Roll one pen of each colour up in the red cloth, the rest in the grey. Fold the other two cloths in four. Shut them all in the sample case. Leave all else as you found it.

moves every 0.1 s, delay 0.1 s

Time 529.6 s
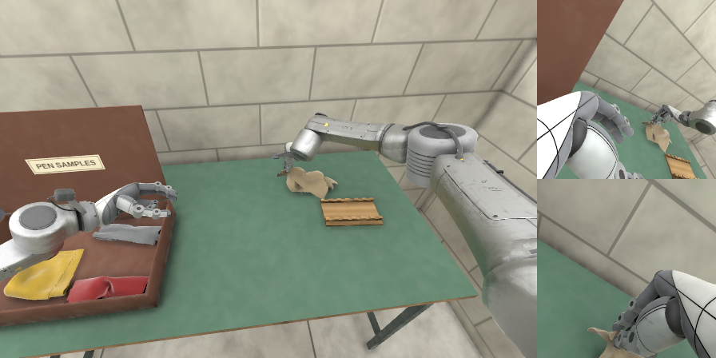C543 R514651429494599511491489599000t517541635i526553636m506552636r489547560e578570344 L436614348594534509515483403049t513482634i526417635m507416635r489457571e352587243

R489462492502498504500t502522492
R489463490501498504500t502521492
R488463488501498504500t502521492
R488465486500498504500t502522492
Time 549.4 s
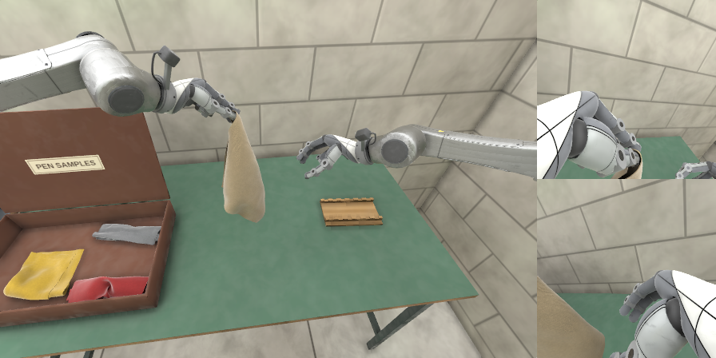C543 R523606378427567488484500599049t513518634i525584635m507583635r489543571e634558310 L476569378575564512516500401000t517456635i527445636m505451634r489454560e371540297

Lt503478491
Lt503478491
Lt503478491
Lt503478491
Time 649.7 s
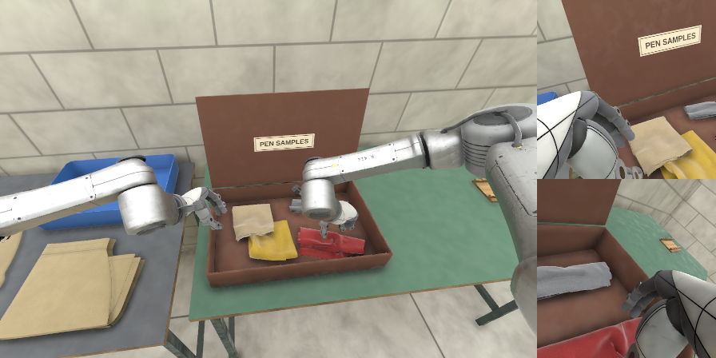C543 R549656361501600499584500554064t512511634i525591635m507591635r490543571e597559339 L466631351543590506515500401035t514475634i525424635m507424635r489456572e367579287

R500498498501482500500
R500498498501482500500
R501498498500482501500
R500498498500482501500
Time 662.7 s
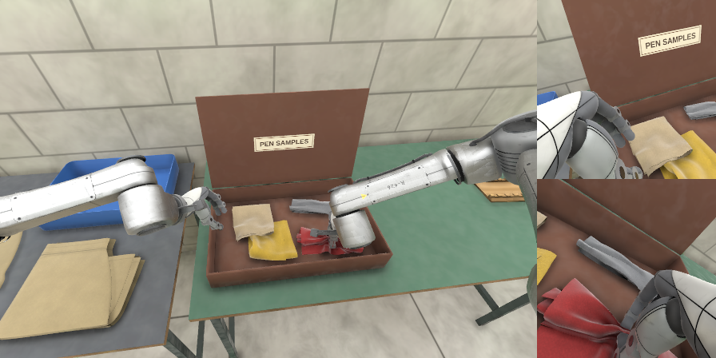C543 R549669361500600500516500599000t517537622i520553622m507549568r489546560e608558334 L466631351543590506515500401035t514475634i525424635m507424635r489456572e367579287

R500499499t502517494
R500498499t502517493
R500498499t502517493i503486491
R500497499t502517493
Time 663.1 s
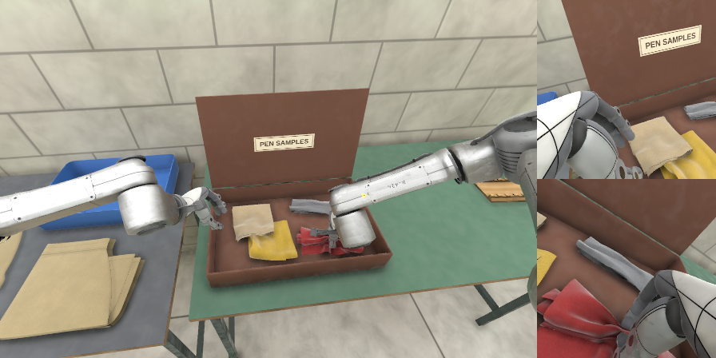C543 R549668361500600500516500599000t517537623i520553623m507549568r489546560e608558334 L466631351543590506515500401035t514475634i525424635m507424635r489456572e367579287

R500496500t502517493
R500495500t502517493
R500495499t502517493
R500495499t502517493
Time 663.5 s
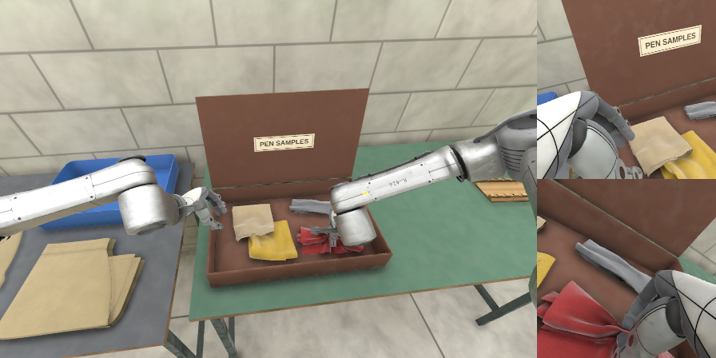C543 R549666362500600500516500599000t517537623i520553623m507549568r489546560e608556334 L466631351543590506515500401035t514475634i525424635m507424635r489456572e367579287

R500495499t502517493
R500496499t502517493
R500497499t502517493
R500497499t502517493
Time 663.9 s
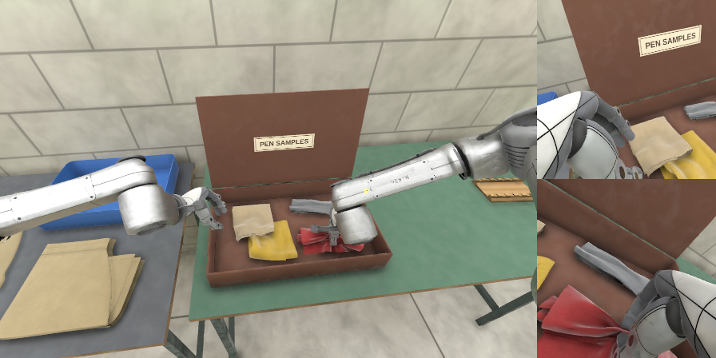C543 R549664361500600500516500599000t517537623i520553623m507549568r489546560e609555333 L466631351543590506515500401035t514475634i525424635m507424635r489456572e367579287

Rt502517493
R500500499t502517493
Rt502517493
Rt502517493
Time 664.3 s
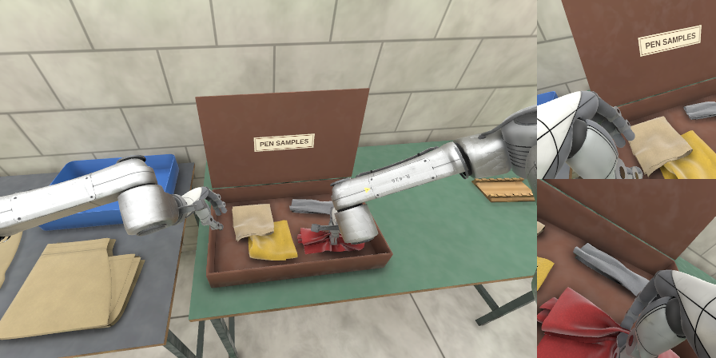C543 R549664362500600500516500599000t517537623i520553623m507549568r489546560e609554333 L466631351543590506515500401035t514475634i525424635m507424635r489456572e367579287

Rt502517493
Rt502517493
R500499499t502517493
R500498499t502517493
R500497499t502517493
R500496499t502517493
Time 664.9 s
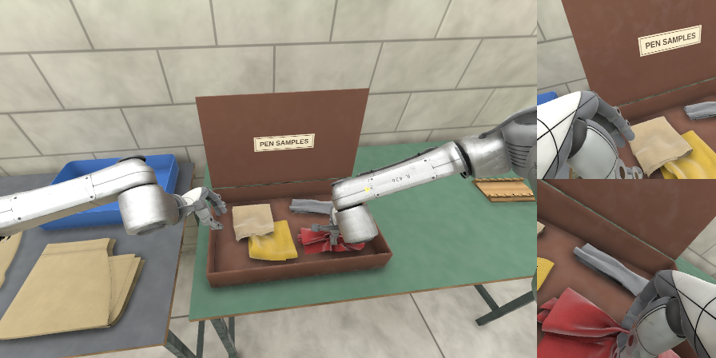C543 R549663361500600500516500599000t517537623i520553623m507549568r489546560e609554333 L466631351543590506515500401035t514475634i525424635m507424635r489456572e367579287

R500495499t502517493
R500494499t502517493
R500494499t502517493
R500495499t502517493
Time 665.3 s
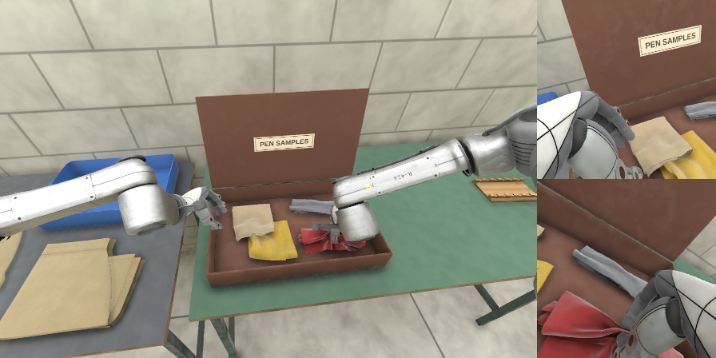C543 R549661361500600500516500599000t517537623i520553623m507549568r489546560e609553333 L466631351543590506515500401035t514475634i525424635m507424635r489456572e367579287

R500496499t502517493
R500497500t502517493
Rt502517493
R500499499t502517493
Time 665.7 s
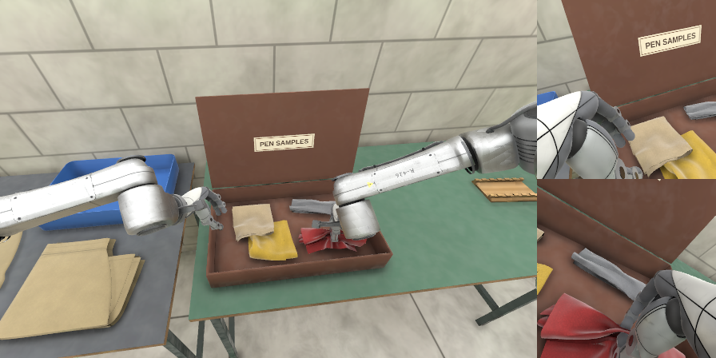C543 R549659361500600500516500599000t517537623i520553623m507549568r489546560e610551333 L466631351543590506515500401035t514475634i525424635m507424635r489456572e367579287

Rt502517493
Rt502517493
Rt502517493
Rt502517493
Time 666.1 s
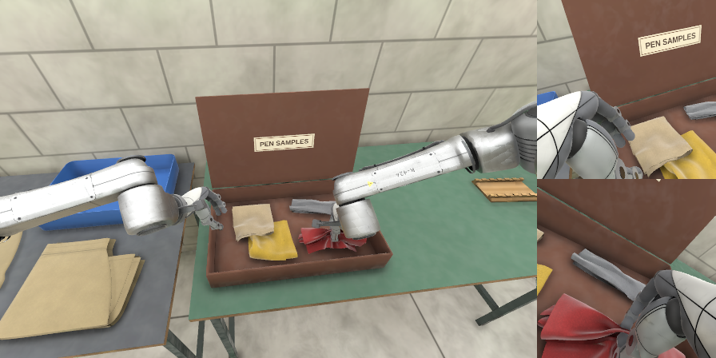C543 R549659361500600500516500599000t517537623i520553623m507549568r489546560e610551333 L466631351543590506515500401035t514475634i525424635m507424635r489456572e367579287

Rt502517493
R500499500t502517493
R500497502500499501500t502517493
R500495503500498502500t502517493
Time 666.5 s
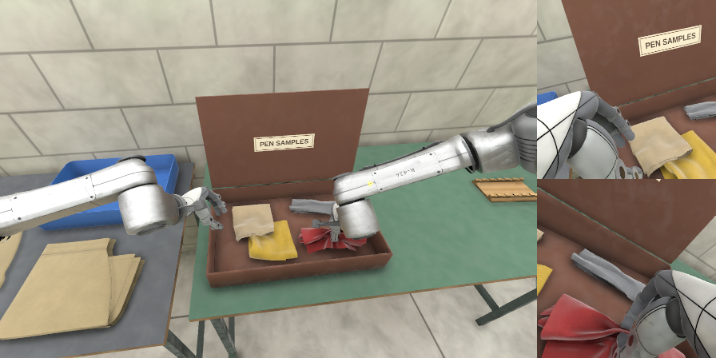C543 R549659362500600500516500599000t517537623i520553623m507549568r489546560e610551333 L466631351543590506515500401035t514475634i525424635m507424635r489456572e367579287

R500493504501497502500t502517493
R500492506501497502500t502517493
R500492507501496503500t502517493
R500493507500496503500t502517493
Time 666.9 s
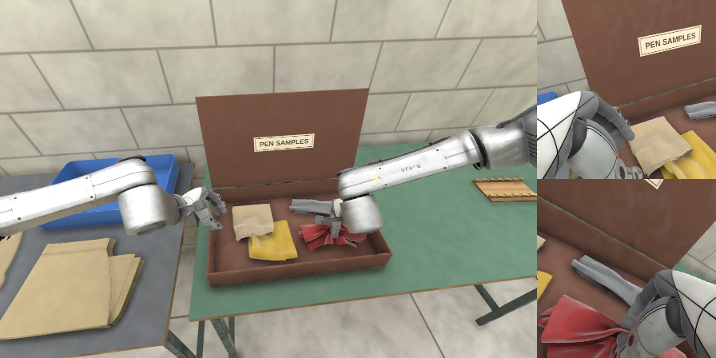C543 R548656364497600500512500599000t517537623i520553623m507549568r489546560e612549331 L466631351543590506515500401035t514475634i525424635m507424635r489456572e367579287

R500494506500496503500t502517493
R501494507500497502500t502517493
R501494508501496502500t502517493e501493498
R500495509501496502500t502517493
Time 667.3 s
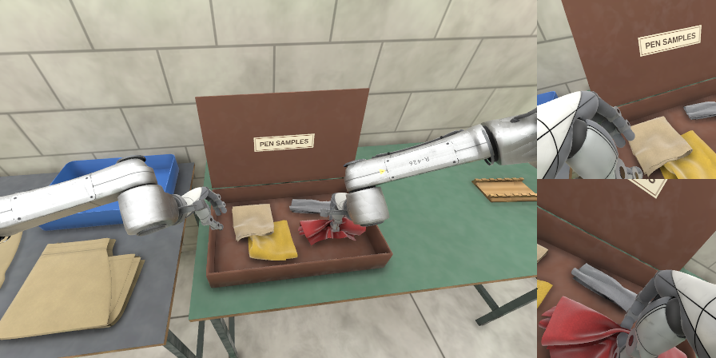C543 R548653367494600500507500600000t517537623i520553623m507549568r489546560e614546329 L466631351543590506515500401035t514475634i525424635m507424635r489456572e367579287

R499496509500496502500t502517493
R499496509500496502500t502517493
R500498509500495502500t502517493
R500498509500496502500t502517493
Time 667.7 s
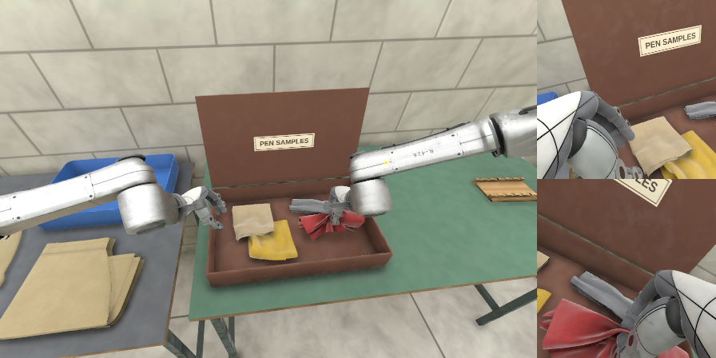C543 R548651371491600500501500600000t517537623i520553623m507549568r489546560e615543329 L466631351543590506515500401035t514475634i525424635m507424635r489456572e367578287

R500498509500496501500t502517493
R500498509500496501500t502517493
R500499509500496502500t502517493
R500498510500496502500t502517493
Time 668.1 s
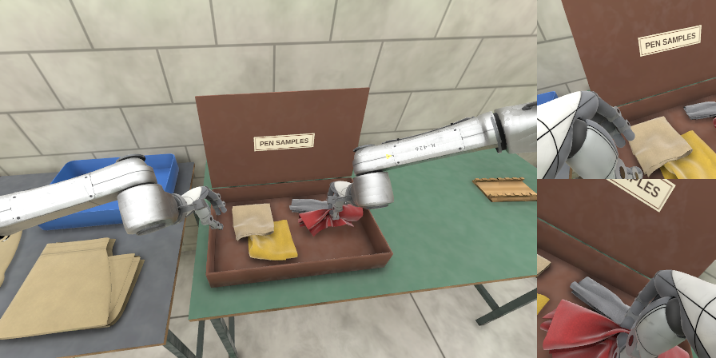C543 R547650375489599499494501600000t517537623i520553623m507549568r489546560e614541329 L466631351543590506515500401035t514475634i525424635m507424635r489456572e367578287

R500498509500496501500t502517493
R500498509501496501500t502517493
R500499507501496501500t502517493
R500499506500497501500t502517493
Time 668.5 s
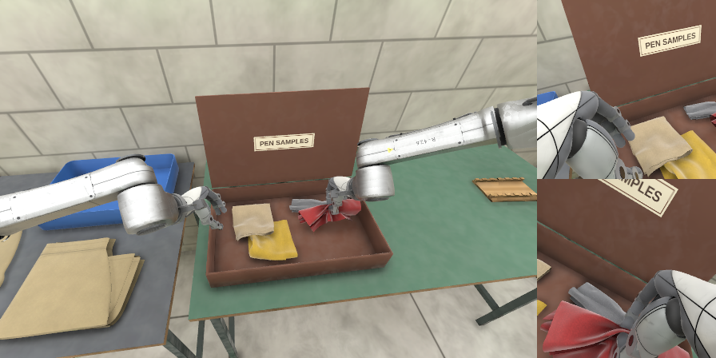C543 R547650380487599498488500599000t517537623i520553623m507549568r489546560e614540329 L466631351543590506515500401035t514475634i525424635m507424635r489456572e367578287

R499499504500498501500t502517493
R500499502t502517493
R500500500t502517493
Rt502517493
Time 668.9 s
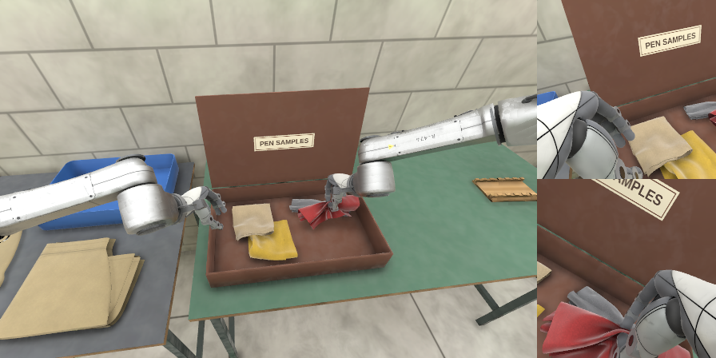C543 R547649382486599498485500599000t517537623i520553623m507549568r489546560e613539329 L466631351543590506515500401035t514475634i525424635m507424635r489456572e367578287

Rt502517493
Rt502517493
Rt502517493
Rt502517493
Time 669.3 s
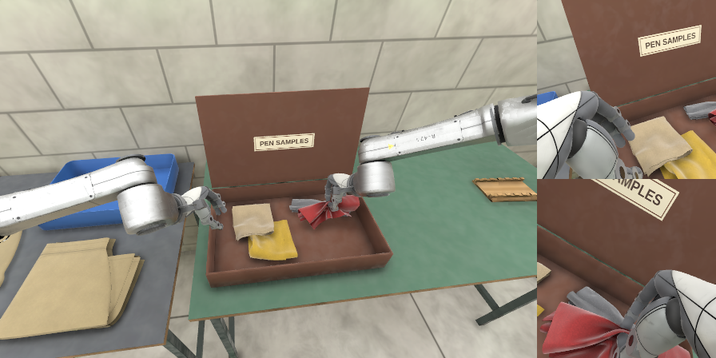C543 R547649382486599498485500599000t517537623i520553623m507549568r489546560e613539329 L466631351543590506515500401035t514475634i525424635m507424635r489456572e367578287

Rt502517493
Rt502517493
Rt502517493
Rt502517493
R500502498501501500500t502517493
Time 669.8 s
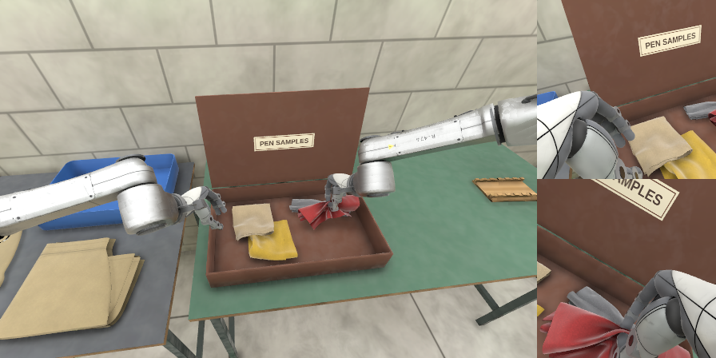C543 R547649382486599498485500599000t517537623i520553623m507549568r489546560e613539329 L466631351543590506515500401035t514475634i525424635m507424635r489456572e367578287

R500505498503502500500t502517493
R500507498505502500500t502517493
R500508498506502501500t502517493
R500508498506503501500t502517493
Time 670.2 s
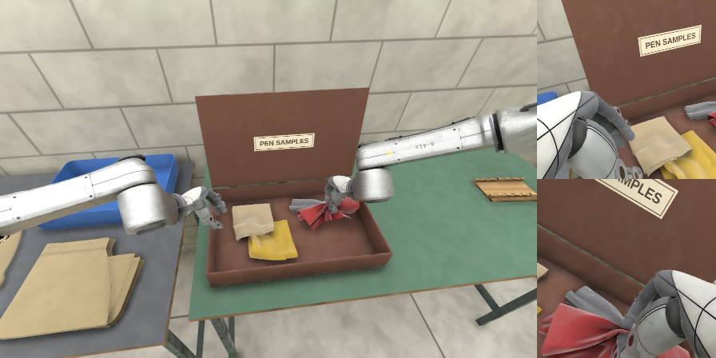C543 R547651382486599503488495599000t517537623i520553623m507549568r489546560e615543329 L466631351543590506515500401035t514475634i525424635m507424635r489456572e367578287

R500508497506503501500t502517493
R499507495507503500500t502517493
R499506493507502500500t502517493
R498505492507502501500t502517493e514527488
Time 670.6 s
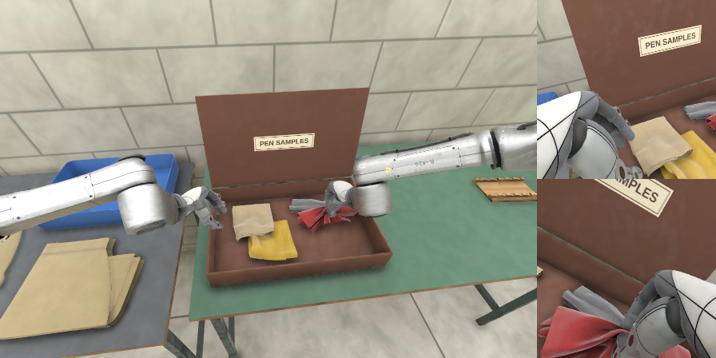C543 R547655381485598513492486599000t517537623i520553623m507549568r489546560e617550327 L466631351543590506515500401035t514475634i525424635m507424635r489456572e367578287

R500505492506502501500t502517493e520537480
R501505491505501500500t502517493e522544474
R502503491504500500500t502517493e521543471
R501503491t502517493e519543469
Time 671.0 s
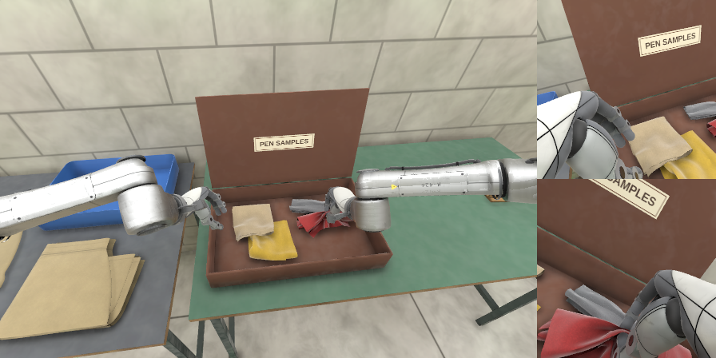C543 R547657378485597520494479598000t517537623i520553623m507549568r489546560e624564320 L466631351543590506515500401035t514475634i525424635m507424635r489456572e367579287

R501503491502500501500t502517493e515545467
R500503491503500501500t502517493e512547465
R501502491t502517493e508548463
R501502491502500500500t502517493e504547463
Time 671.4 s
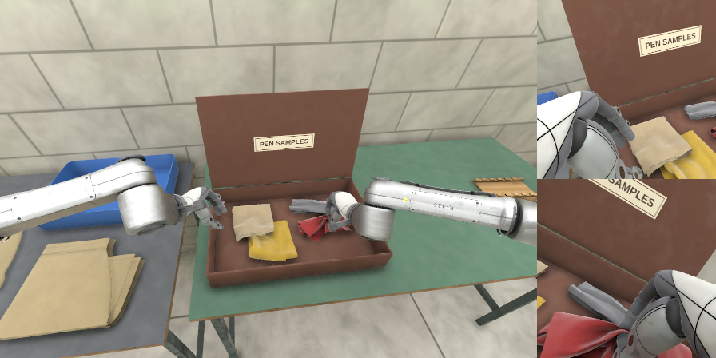C543 R547658375485596523494476597000t517537623i520553623m507549568r489546560e632583307 L466631351543590506515500401035t514475634i525424635m507424635r489456572e367579287

R502502492502500500500t502517493e500543465
R502502492t502517493e499533472
R501503492t502517493e498524478
R500502493t502517493e498518484
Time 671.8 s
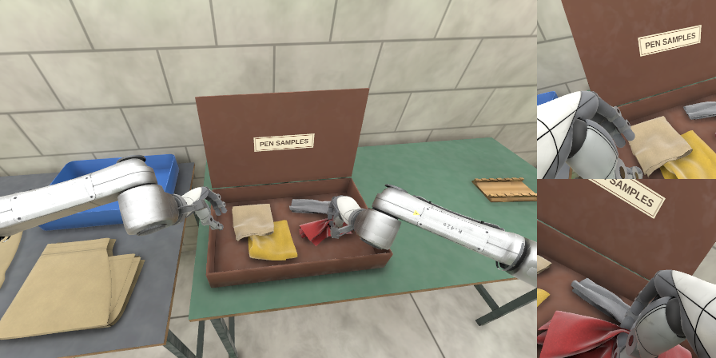C543 R548658372485596524494475597000t517537623i520553623m507549568r489546560e633600293 L466631351543590506515500401035t514475634i525424635m507424635r489456572e367579287

R500502494t502517493e498514487
R500502495t502517493e498511490
R501501496501501500500t502517493
Rt502517493
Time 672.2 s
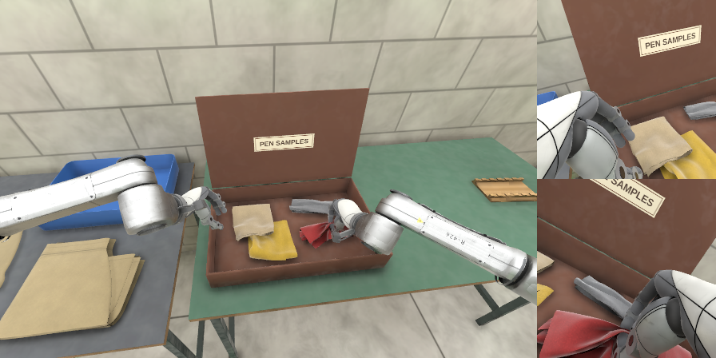C543 R549659370485596524494475597000t517537623i520553623m507549568r489546560e632606287 L466631351543590506515500401035t514475634i525424635m507424635r489456572e367579287

Rt502517493
R499500499t502517493
Rt502517493
Rt502517493
Rt502517493
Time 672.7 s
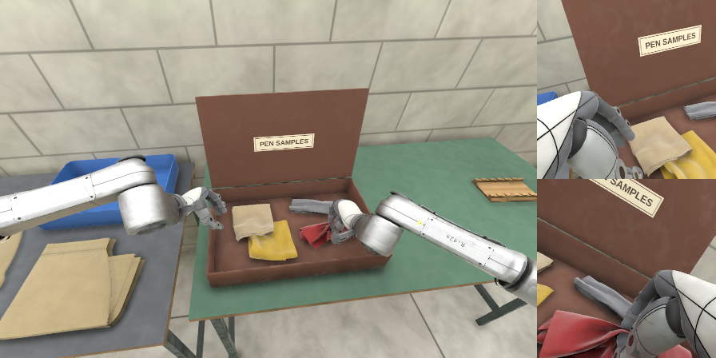C543 R549659370485596525495474596000t517537623i520553623m507549568r489546560e632607286 L466631351543590506515500401035t514475634i525424635m507424635r489456572e367579287

R500501498t502517493
R500502496499500500500t502517493
R500503494498500500500t502517493
R501503492498500500500t502517493
R501504491498499500500t502517493
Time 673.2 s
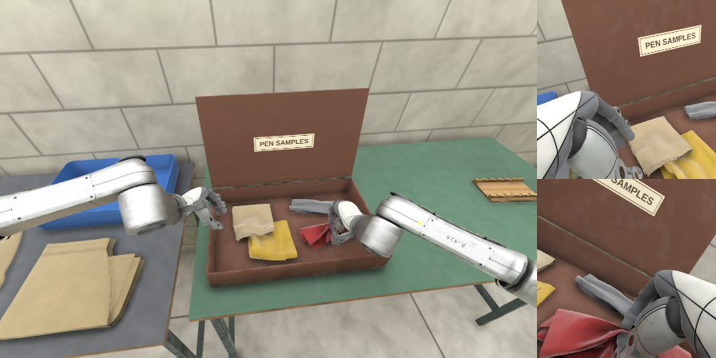C543 R549660369485596524495475597000t517537623i520553623m507549568r489546560e632607286 L466631351543590506515500401035t514475634i525424635m507424635r489456572e367579287

R501504491497499500500t502517493
R501504492497500500500t502517493
R501504492496501499500t502517493
R501504491495500498500t502517493
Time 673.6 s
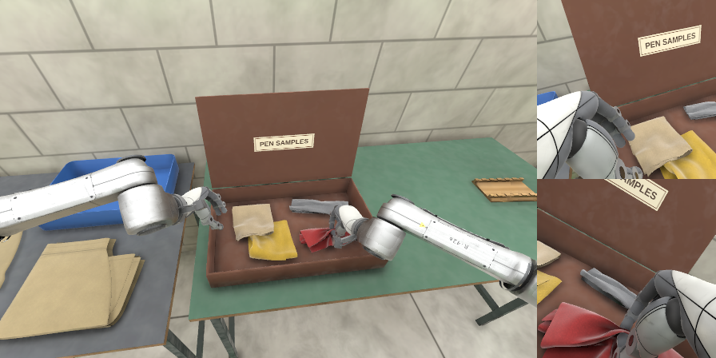C543 R549662365485597520494479598000t517537623i520553623m507549568r489546560e633606285 L466631351543590506515500401035t514475634i525424635m507424635r489456572e367579287

R501503492495500498500t502517493
R500503492494500498500t502517493
R500504492494500498500t502517493
R501504492495500498500t502517493
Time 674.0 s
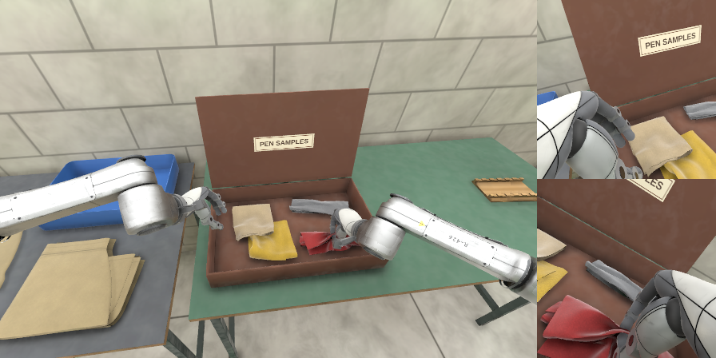C543 R550663362488598513494487599000t517537623i520553623m507549568r489546560e633605287 L466631351543590506515500401035t514475634i525424635m507424635r489456572e367579287

R501503493496500498500t502517493
R500502494496500499500t502517493
R500501496497500499500t502517493
Rt502517493
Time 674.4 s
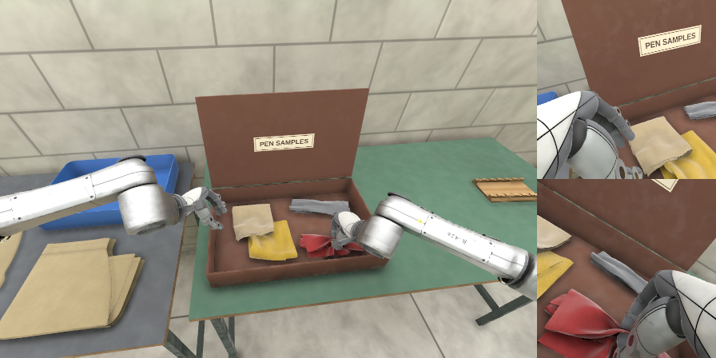C543 R550665359490599506494493600000t517537623i520553623m507549568r489546560e633604288 L466631351543590506515500401035t514475634i525424635m507424635r489456572e367579287

Rt502517493
Rt502517493
Rt502517493
Rt502517493
R500501500498500500500t502517493
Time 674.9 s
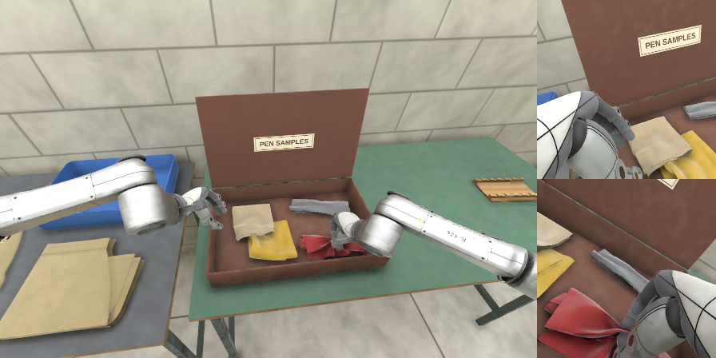C543 R550665358491599505494495600000t517537623i520553623m507549568r489546560e633604288 L466631351543590506515500401035t514475634i525424635m507424635r489456572e367579287

R499501501496500500500t502517493
R499502503494500499500t502517493
R499502504492499499500t502517493
R500502505491499499500t502517493
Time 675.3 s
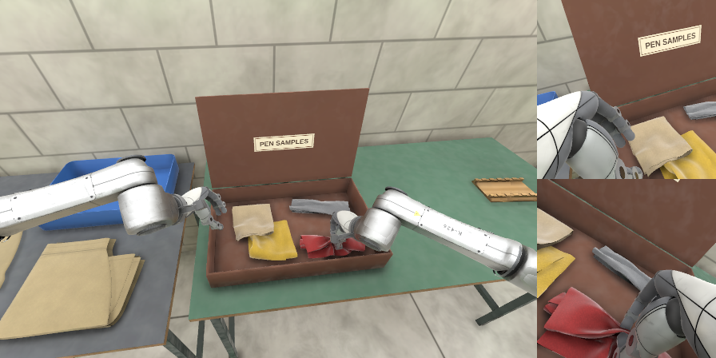C543 R550666359492600498493501600000t517537623i520553623m507549568r489546560e632603291 L466631351543590506515500401035t514475634i525424635m507424635r489456572e367579288

R500502505491499499500t502517493
R499503505491499498500t502517493
R499503506491499498500t502517493
R499503507491499499500t502517493
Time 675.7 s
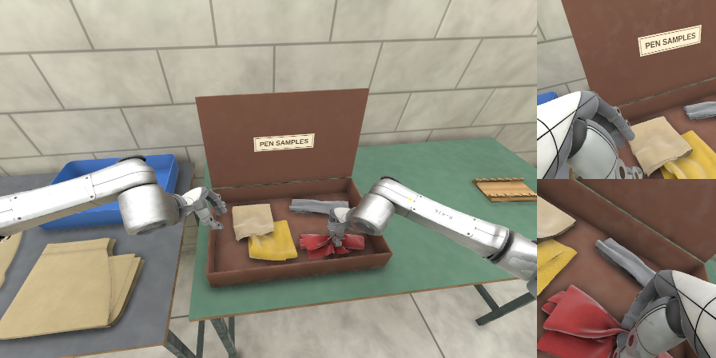C543 R550667361495599485492515599000t517537623i520553623m507549568r489546560e629601297 L466631351543590506515500401035t514475634i525424635m507424635r489456572e367579288

R499503506491499499500t502517493
R499504506491499499500t502517493
R499504507491499498500t502517493
R499504507491499498500t502517493
